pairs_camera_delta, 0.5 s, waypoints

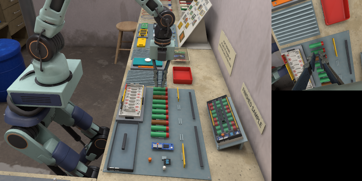R 103 -36 1022, 0 82 58, 100 6 -8, 14. Camera 1421, -1 -82 -57

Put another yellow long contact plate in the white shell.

position x=+78 y=+17 z=-1 rotation rx=-0.2 ry=+0.3 rz=-0.4
